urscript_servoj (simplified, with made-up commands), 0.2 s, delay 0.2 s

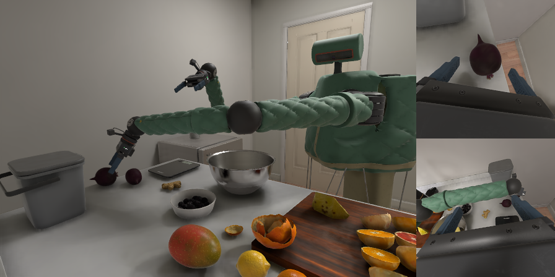R joints 73 22 -43 108 -117 69 17, 813 86 1299, 52 75 -42, 82 -58 -2, 110. L joints 92 23 -98 57 62 -66 -116, 1148 223 981, 56 23 -80, 38 -93 0, 110. Torso joints 637. Camera 712 1186 1283, 1 -98 -20, -100 0 -5
right: servoj([1.2662, 0.3829, -0.7505, 1.8769, -2.0374, 1.2128, 0.3022])
right: rq_move(0)
left: servoj([1.6055, 0.3981, -1.7092, 0.9871, 1.0835, -1.1445, -2.0166])
left: rq_move(0)
set_torso([0.637])

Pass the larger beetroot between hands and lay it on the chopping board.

right: servoj([1.2663, 0.3834, -0.7502, 1.8787, -2.0380, 1.2131, 0.3033])
left: servoj([1.5484, 0.3441, -1.6952, 0.8383, 1.0858, -1.0701, -2.0944])
